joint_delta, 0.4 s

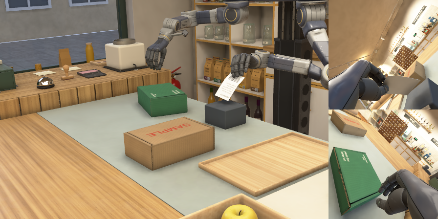R joints 78 84 -92 102 73 -41 14, 533 -310 959, 20 5 -98, 94 26 21, 12, tips 15 33 124, 21 60 125, 4 61 125, -12 61 122, -27 63 109. L joints 55 38 -108 115 -54 -78 65, 521 158 974, 75 36 -55, -61 7 -79, 0, tips 15 -43 124, 21 -55 125, 4 -54 125, -13 -51 122, -27 -53 110. Torso joints 552. Base. Camera 1794 1226 1338, -62 -73 -28, -76 65 -5

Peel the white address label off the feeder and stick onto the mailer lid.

R500501501500501500500499t500500500i500500500m500501500r500500500l500500500 L207491685404516459467500t501495499i500503499m500503499r500500500l500500500 B500500500
